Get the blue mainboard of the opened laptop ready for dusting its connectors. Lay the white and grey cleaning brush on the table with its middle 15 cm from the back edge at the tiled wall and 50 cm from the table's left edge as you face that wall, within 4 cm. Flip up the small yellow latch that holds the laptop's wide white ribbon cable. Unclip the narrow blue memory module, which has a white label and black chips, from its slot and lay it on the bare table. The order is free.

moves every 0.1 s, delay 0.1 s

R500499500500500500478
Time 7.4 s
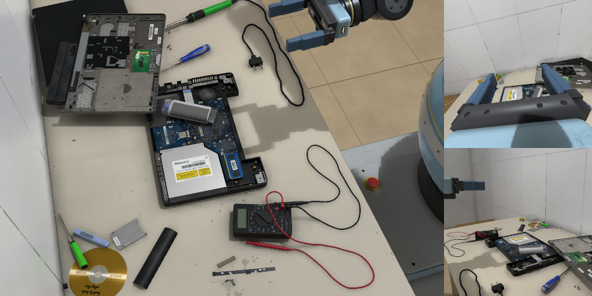C555 R529668439404507472472501596094e585573519

R498501500500501499500
R496504500500502496500
R491509500500503492500
R487514501500504489500
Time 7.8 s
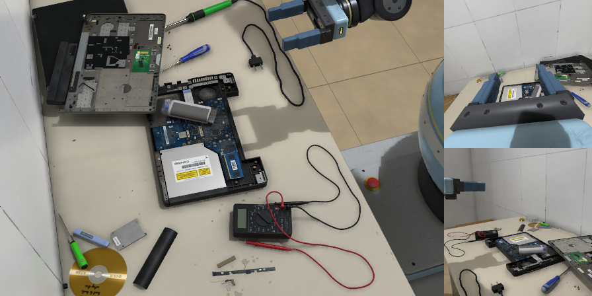C555 R527670439404511473473502596074e584573519

R482519501500505486500
R480522501501506484500
R478524501501507482500e475486478
R478525501501508482500e476486476
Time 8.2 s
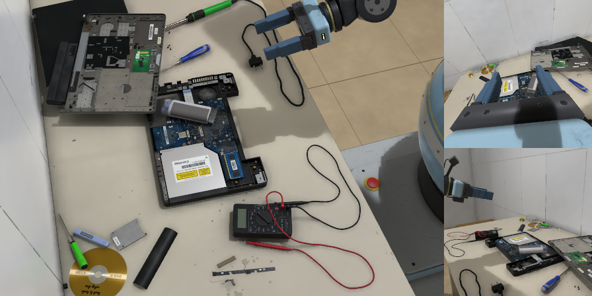C555 R519679439407531481482506598072e576568512

R479524501501508482500
R479524501501508482500
R484521501500506484500e468478459
R490514500500504489500e461471443
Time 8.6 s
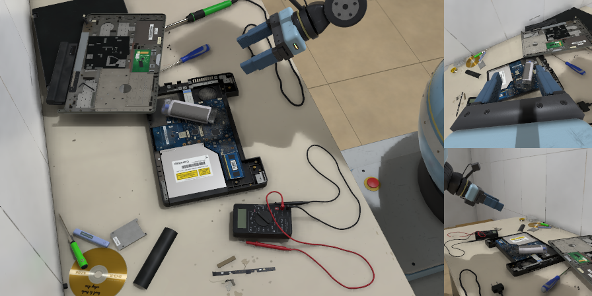C555 R510691440417556491495509600072e562560497

R494509500500503492500e457469429
R493506500501502494500e458472423
R493505501501502494500e464478423
R493506500501503494500e470484427
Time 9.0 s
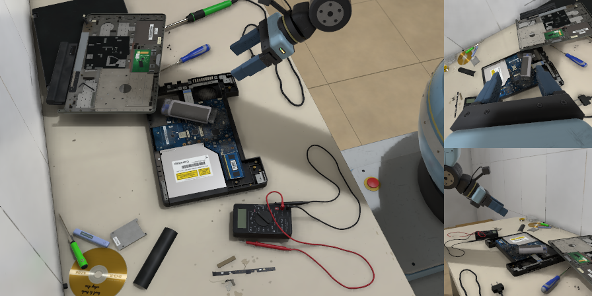C555 R507694440422563494499509600072e549551475

R493507500500503493500e473490427
R491509500500504492500e477494426
R489510501501504491500e482497433
R489512501501504490500e487500444
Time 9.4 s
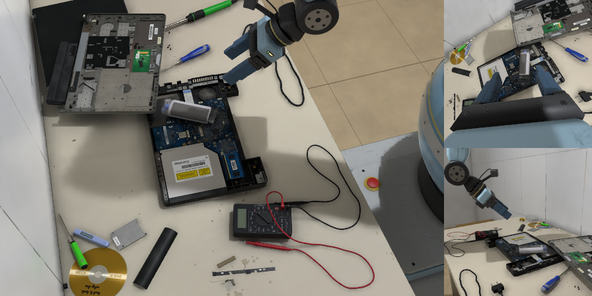C555 R503698440429571497505509600072e538546445

R487516501501505487500e490502451
R484520500501506484500e492504458
R482522500501507482500e492507464
R482522501501508482500e492511469
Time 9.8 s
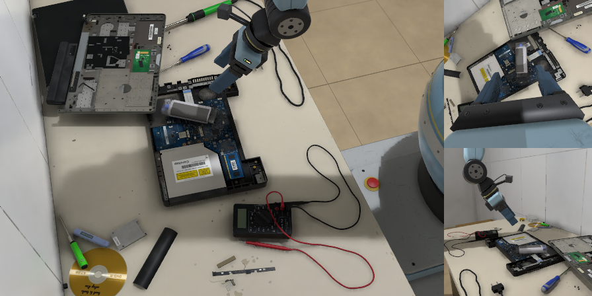C555 R497706440444583502513506599072e533547424

R482524501501507483500e490517476
R483527501501506485500e488522486
R484530502501504490500e486529491
R486531502e485534489
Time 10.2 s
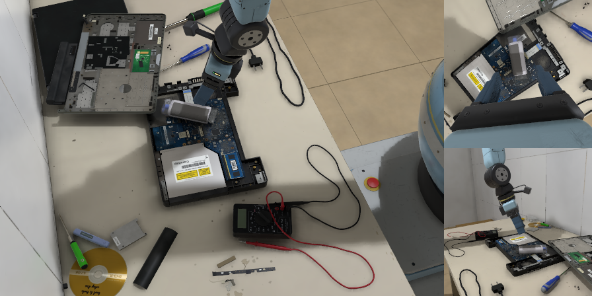C555 R488719441466594508524500597072e527556414

R490527502500500499500e487531488
R494518502e491523491
R497509502e495513495
Re498505497
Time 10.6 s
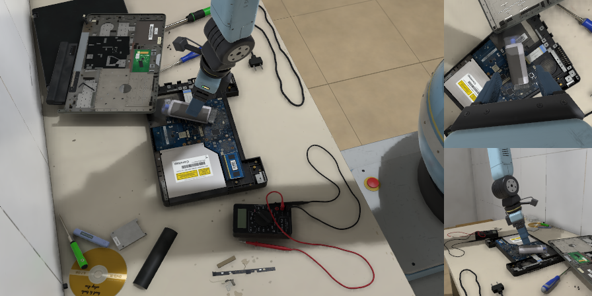C555 R485728441468594508524500597072e524565411

hold
hold
hold
hold
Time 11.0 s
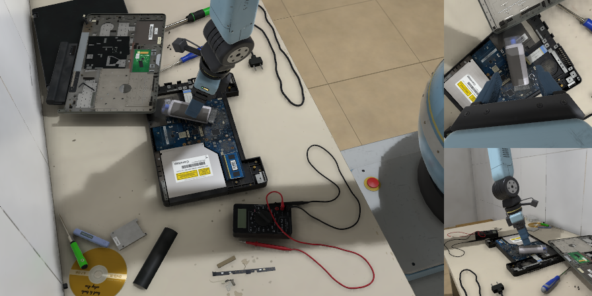C555 R485728441467594508524500597072e523566411

R501498500
R501497500
hold
hold
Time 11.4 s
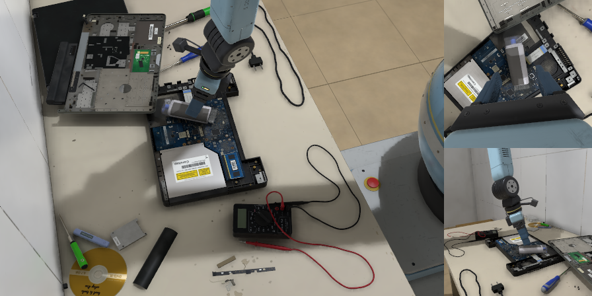C555 R485728441467594508524500597072e524566411

hold
R498505501e497508496
R496512501e495516493
R494518501e493522495
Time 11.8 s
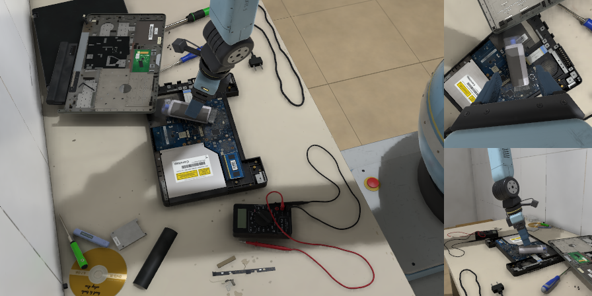C555 R485730442467594508524500597072e523567410

R492519502e493523499
R494518502e494520501
R495513501e496515501
Re498508501
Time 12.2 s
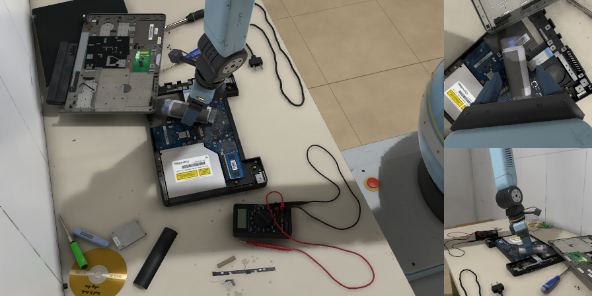C555 R482738442468594508524500597072e521576409

hold
hold
R500499501500500500466
hold
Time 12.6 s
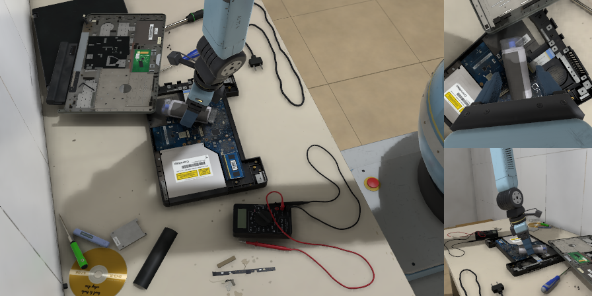C555 R481739442467594508524500597072e520577410

R501499500
hold
hold
hold
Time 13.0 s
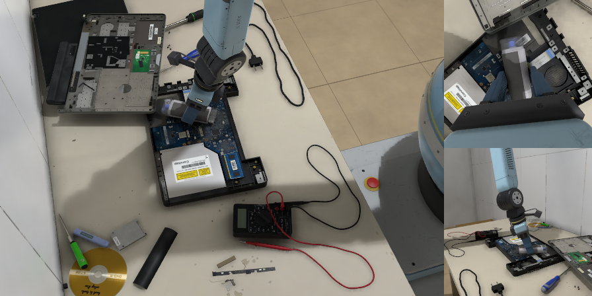C555 R481739442467594508524500597046e520578410

hold
hold
hold
hold
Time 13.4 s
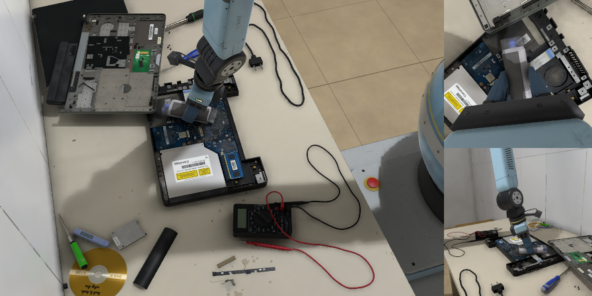C555 R481739442467594508524500597043e520578410

R501492499
R503484498
R505473497
R504466495
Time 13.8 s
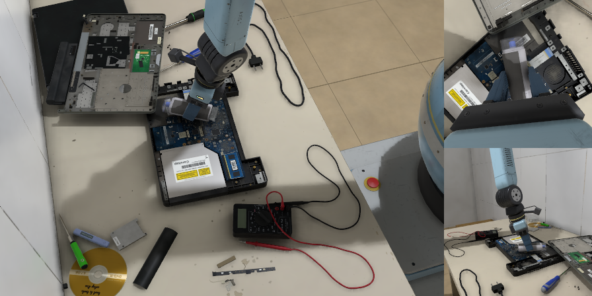C555 R482735442467594508524500597043e521575409

R500462490500499500500
R493464483
R479476475500498500500
R467491469500497499500
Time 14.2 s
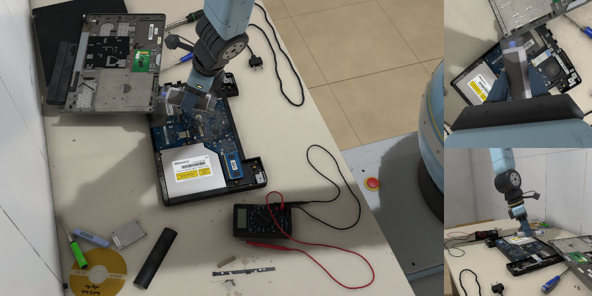C555 R481721436467594508523500597043e526561408

R461499465500496500500
R460499465499496501500
R460500464499497500500
R460500466500497500500
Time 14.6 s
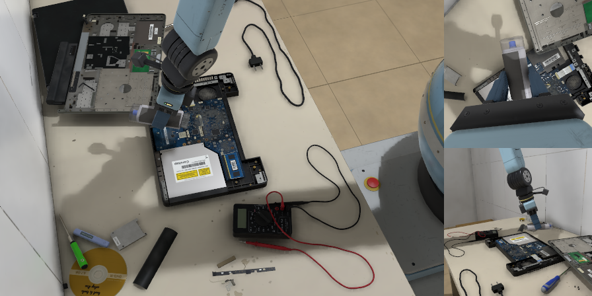C555 R464721422467594506518500598043e525562407

R460500465500496501500
R461500465500496501500
R463503467500497500500
R466508470500497500500
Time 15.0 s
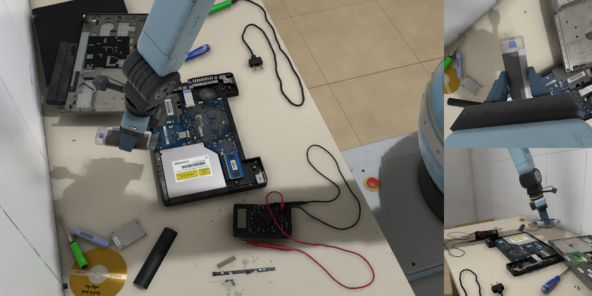C555 R447722407467594505513500599043e523568409

R476519480
R488529489499499501500
R496533496
R499531499
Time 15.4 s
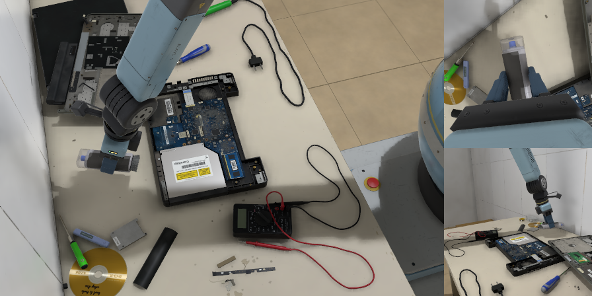C555 R438733399467594503511500599043e518585409

R500524500e497523490
R501517501e498516491
R501510500e499511495
R501506501e499507498
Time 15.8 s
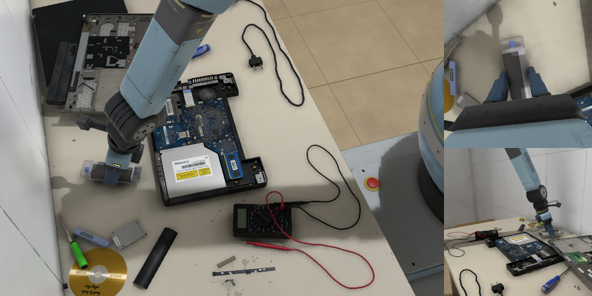C555 R438742399467594503511500599043e517592407

Re500504499
hold
R500499500
hold
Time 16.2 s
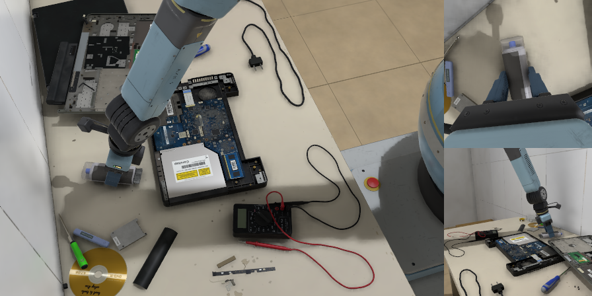C555 R438743399467594503511500599043e517593406

hold
R500499500500500500523
hold
hold
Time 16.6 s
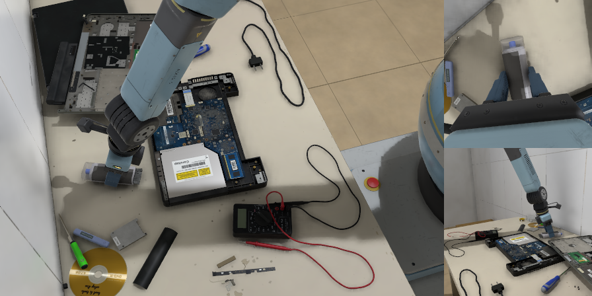C555 R438743399467594503510500599049e517594407

R501498500
hold
hold
R501494500
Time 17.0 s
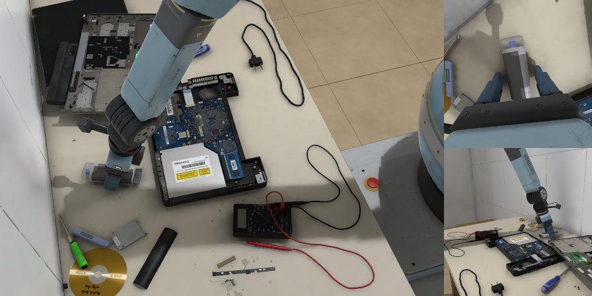C555 R438743399467594503510500599066e517594407

R502487500
R504477500
R506467500
R511461504500499500500
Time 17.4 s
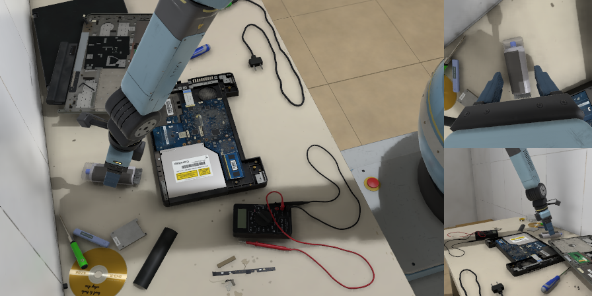C555 R440737399467594503510500599066e518589406

R519461513500497500500
R528470523499495500460
R535485532499492500460
R538496538499491500460
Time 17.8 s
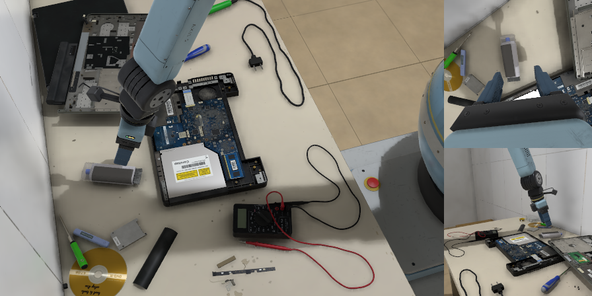C555 R449723406466594501505501600066e522572410

R539500540498491500460
R539500540498491500460
R540500540499490500460
R540499539499490500464
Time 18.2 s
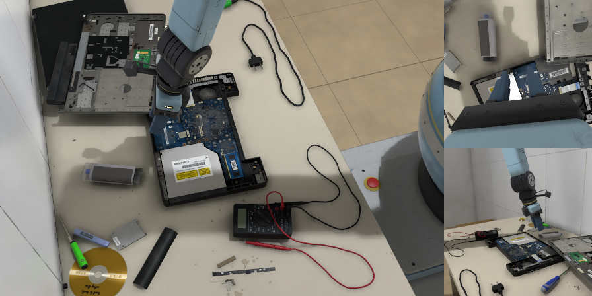C555 R465724423466594494491503600032e524565422

R540500540498491499500e509493542
R535505537498492499500e507500542
R526513532499493500500e503510534
R514522523499495500500
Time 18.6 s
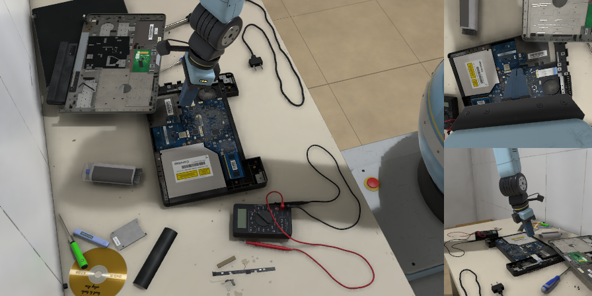C555 R480725439468594488478505598000e527562436

R504528516
R497527509500500500500
R496520505
R497511503
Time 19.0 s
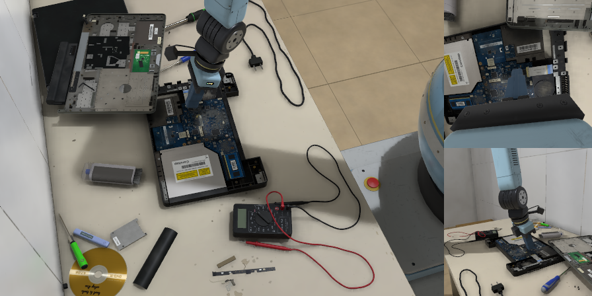C555 R482737445468594487476506597000e525572443

hold
R500500501
hold
hold
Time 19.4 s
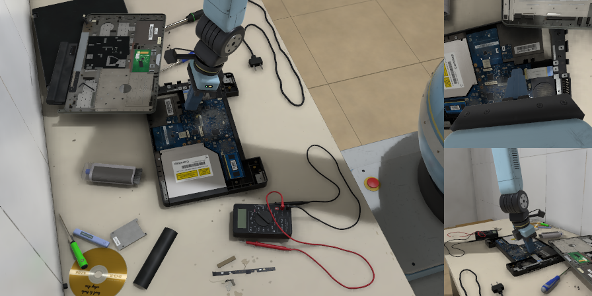C555 R481739445468594487476505597000e524575444

R500500500
R500502500
R500503500
R500502501
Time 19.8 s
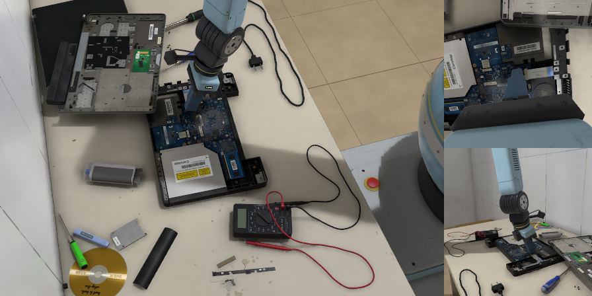C555 R481740445468594487476505597000e524577443

R500501501
R500500502
hold
R500499502
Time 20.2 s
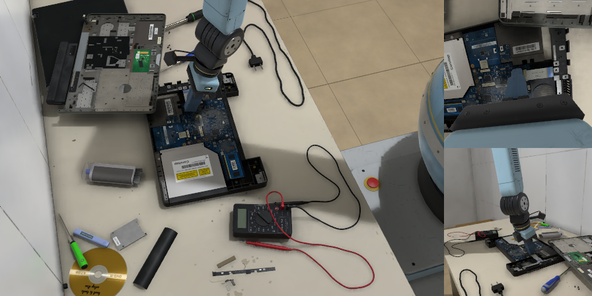C555 R481741446468594487476505597000e524577444

R500499502
R500498502
R500498502
R500497502
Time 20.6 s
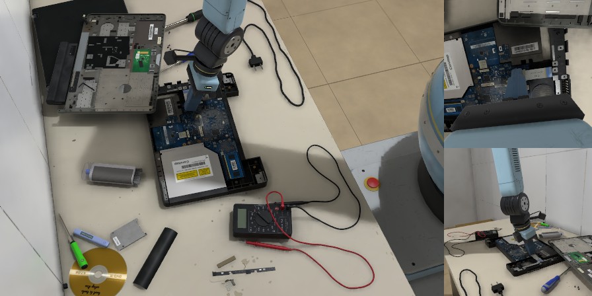C555 R481741446468594487476505597000e524577444

hold
R500496502
hold
R500496502
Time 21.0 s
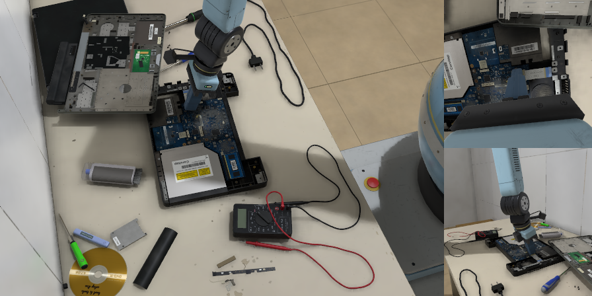C555 R481740446468594486476506597000e524577445

R500497502
R500498502
R500496502
R500494501
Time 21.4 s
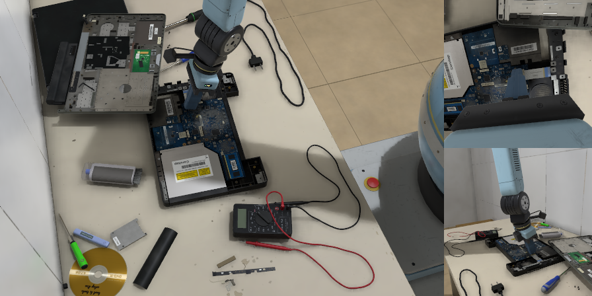C555 R481740447468594486476506597000e525577446

R501491498
R501491493
R501491492
R502493493
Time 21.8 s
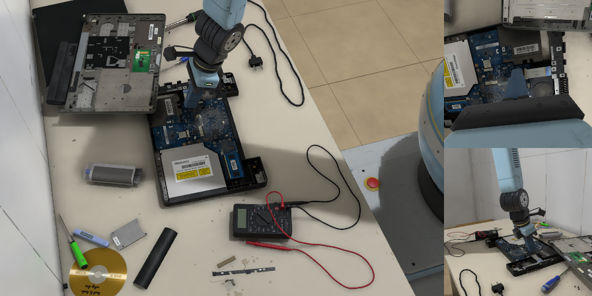C555 R481737445468594487476505597000e525573443

R502496495
hold
hold
hold
R504495495500500500540
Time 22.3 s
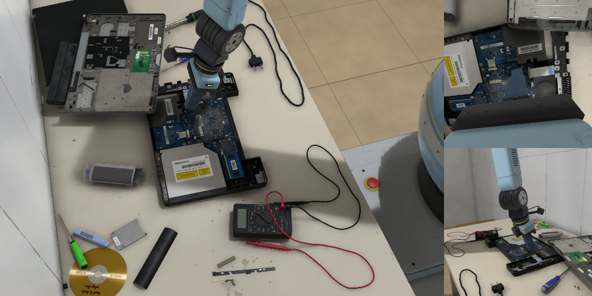C555 R481736444468594487476505597000e525573442

R508492489500500500540
R514488481500500501540
R519488474500500501540
R524491465500500503540
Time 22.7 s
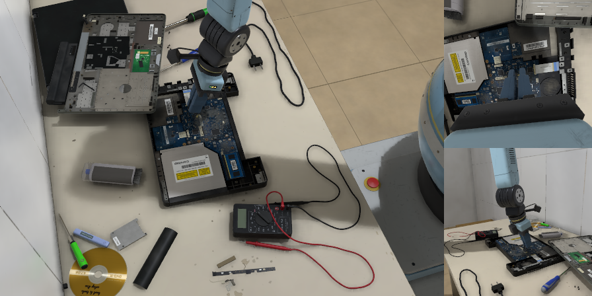C555 R486733438467594487476505597018e524568430

R527494460501501506540
R529496457501501508540e497505429
R529497458501501509537e500508436
R527499461501501508500
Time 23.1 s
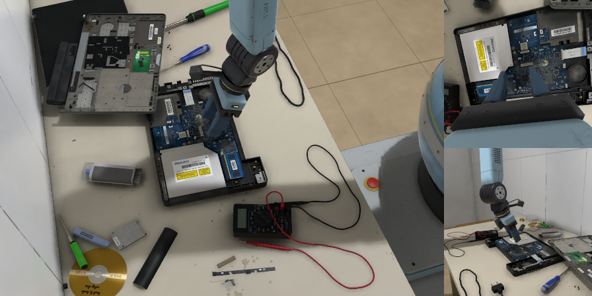C555 R495731423461591487476503597050e523568409

R524501465501501507500
R520508473
R515514480500500502500
R509515487
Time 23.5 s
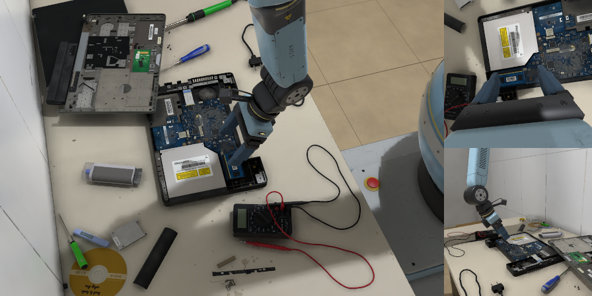C555 R506733408452587489477500597078e524576386

R506511492
R503506496
hold
hold
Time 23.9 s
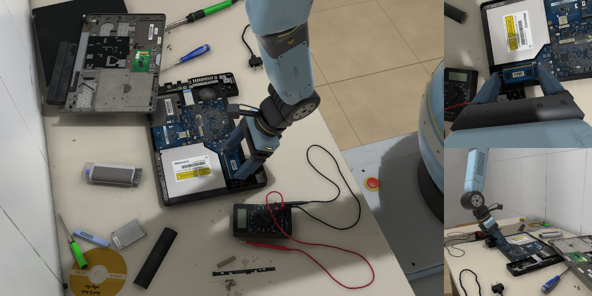C555 R508738405451587489477500597078e523580384

hold
R501501501
R501503500
R500503500
R500502500
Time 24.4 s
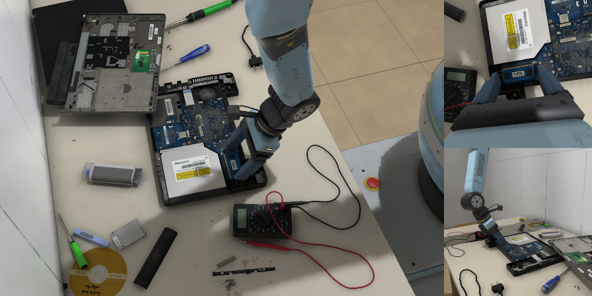C555 R508739405452587489477500597078e523581384

R501502501
hold
hold
R500499500500500500484
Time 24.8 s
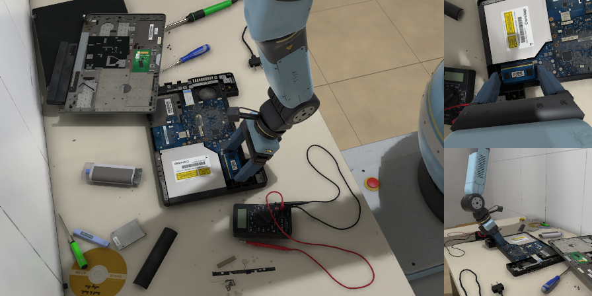C555 R508740405452587489477500597078e523582384

hold
hold
hold
hold
hold
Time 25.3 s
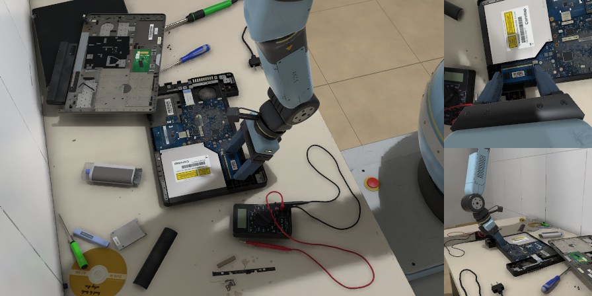C555 R508740405452587489477500597067e523582384

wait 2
R501496500
R501493500
R502487500
R503483503
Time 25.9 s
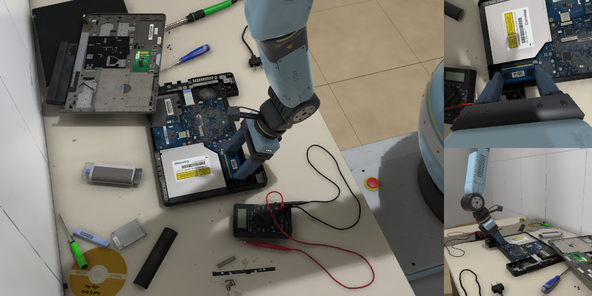C555 R509739405452587489477500597066e523581384

R508483513
R513487524
R518494536
R521498544
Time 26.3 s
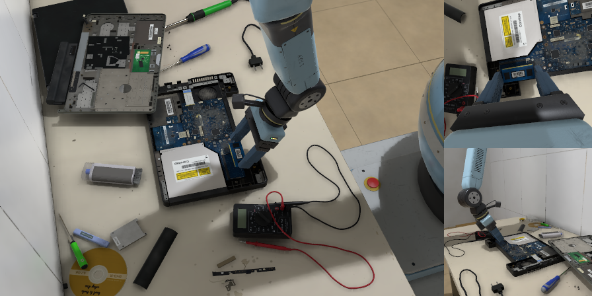C555 R512733410452587489477500597066e523576387

R521500546
R520502542
R515510531
R509518519
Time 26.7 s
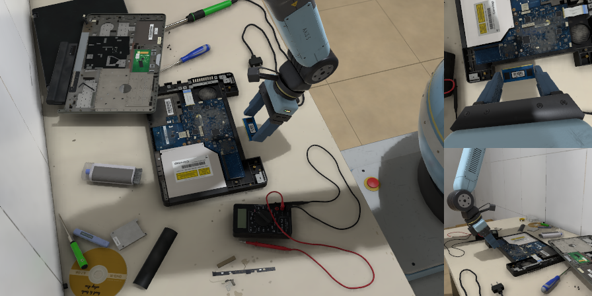C555 R520734428452587489477500597066e520580402

R504520509
R501517503500501501500
R501512500
R501507500500500500500
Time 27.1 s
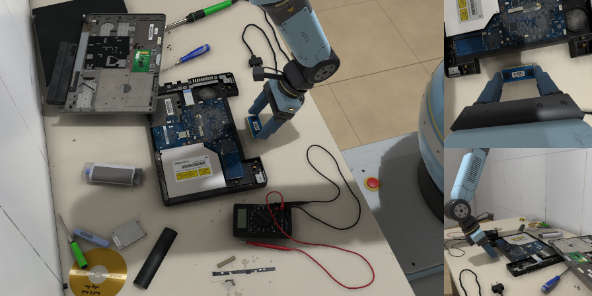C555 R522742433451587489478500597066e518590407

R500502500
hold
hold
hold
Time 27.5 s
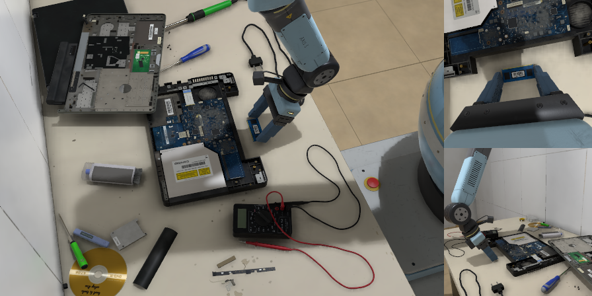C555 R523744433451587489478500597066e517592407

R501499500500500500517
hold
hold
hold
hold
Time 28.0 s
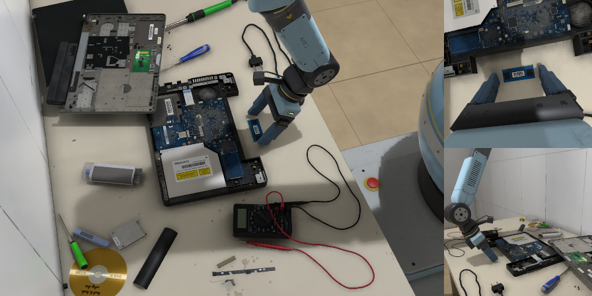C555 R523744433451587489478500597083e517592407

hold
R500495501
R500489501
R500481500
R500472500500501498500
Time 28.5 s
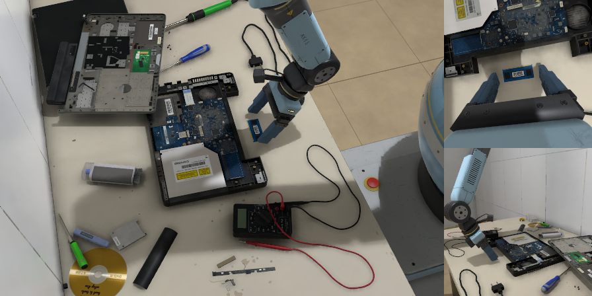C555 R523740433451587489478500597083e518588407

R501465500501503495510
R502459501502506492500
R503460501502507490500
R502464501501506490500
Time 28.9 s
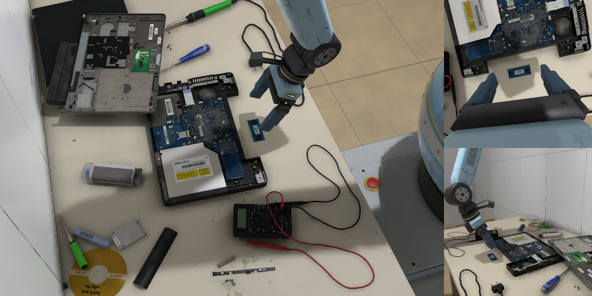C555 R523727434458590493484500599094e521573405

R502472500501504492500
R501480500501503495500
R501488500500502497500
hold
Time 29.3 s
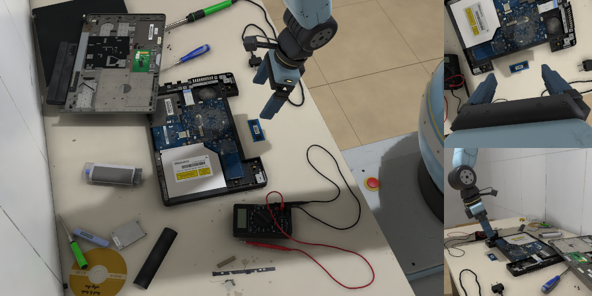C555 R524717434467594497489500599093e528556405

hold
hold
hold
hold
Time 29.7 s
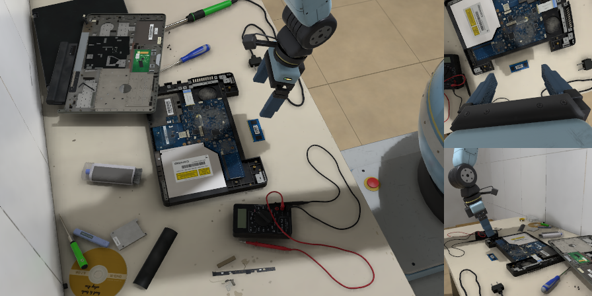C555 R524716434467594496490500599093e529554406

hold
hold
hold
hold
